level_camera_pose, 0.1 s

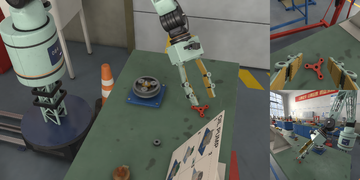R 234 882 947, 33 75 -57, -86 -1 -51, 76. Camera 952, -3 66 75, 100 5 0
R559720487533575443414499449076

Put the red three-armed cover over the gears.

R560721486535574443415500448076
